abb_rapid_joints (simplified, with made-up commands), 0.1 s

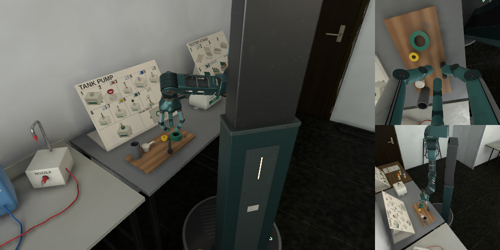R joints -96 -5 107 -42 -105 -91, 126 263 124, 1 0 -100, -100 5 -1, 22, tips 0 -19 152, 16 9 152, -17 10 153. Torso joints 823. Base. Camera -737 350 692, 83 -15 -54, -20 -98 -3
MoveAbsJ [-95.7,-5.0,107.0,-41.6,-104.8,-91.5], v10, fine, tool0;
g_MoveTo 21.7;
Set_thumb [0.0,-19.2,152.3];
Set_index [16.3,9.4,152.3];
Set_middle [-16.8,9.7,152.6];
Set_torso [822.5];
Set_base [0.0,0.0,0.0];

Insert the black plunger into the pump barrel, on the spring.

MoveAbsJ [-99.8,-2.6,103.1,-40.9,-105.7,-87.4], v200, fine, tool0;
g_MoveTo 21.8;
Set_thumb [0.0,-19.5,152.4];
Set_index [16.6,9.7,152.4];
Set_middle [-16.7,9.3,152.8];
Set_base [-0.1,0.0,0.0];
